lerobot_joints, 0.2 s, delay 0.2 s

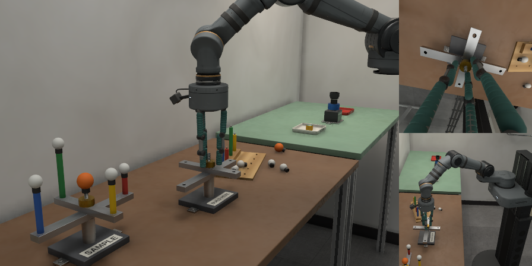R joints 12 -30 57 77 -14 55 141, 642 108 918, -1 0 -100, 68 -73 0, 38. Torso joints 843. Base. Camera 327 1143 1253, 30 -92 -24, -95 -31 0
{"j1.pos": 11.9, "j2.pos": -30.0, "j3.pos": 56.9, "j4.pos": 76.7, "j5.pos": -14.3, "j6.pos": 54.5, "j7.pos": 140.7, "grip.pos": 29, "t1.pos": 843.5, "forward.pos": 0.0, "left.pos": 0.0, "turn_left.pos": 0.0}

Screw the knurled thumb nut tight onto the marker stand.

{"j1.pos": 13.6, "j2.pos": -32.5, "j3.pos": 57.2, "j4.pos": 75.9, "j5.pos": -15.0, "j6.pos": 55.0, "j7.pos": 90.8, "grip.pos": 29, "t1.pos": 843.4, "forward.pos": -0.1, "left.pos": 0.0, "turn_left.pos": 0.0}
